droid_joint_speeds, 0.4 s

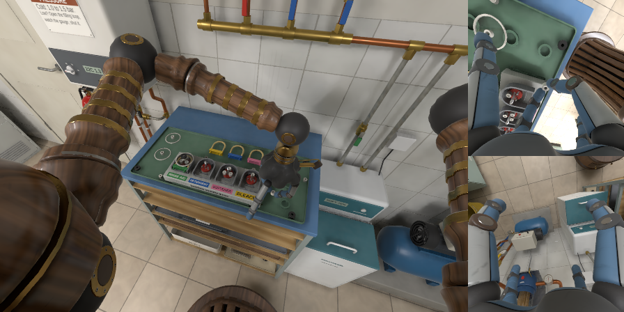R joints 1 96 83 95 -96 -96 -130, 516 -706 259, 0 0 -100, 84 54 0, 195, tips 0 -110 179, 109 0 179, 0 109 179, -109 0 179. L joints 27 100 -103 124 -88 74 -20, 499 7 111, -1 1 -100, -42 -91 0, 11, tips 0 15 178, 130 0 170, 0 -16 179, -130 0 170. Torso joints 347. Base. Camera 112 23 709, 63 21 -75, 32 -95 0

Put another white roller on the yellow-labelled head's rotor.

[0.00, 0.00, 0.00, 0.00, 0.00, 0.00, 0.00, 0.00, 0.000, 0.000, 0.000, 0.000, 0.000, 0.000, 0.000, 0.000, 0.000, 0.000, 0.000, 0.000, 0.28, 0.03, 0.02, -0.05, 0.05, 0.04, -1.37, 1.00, 0.000, 0.000, 0.000, 0.000, 0.000, 0.000, 0.000, 0.000, 0.000, 0.000, 0.000, 0.000, 0.000, 0.000, 0.000, 0.000]
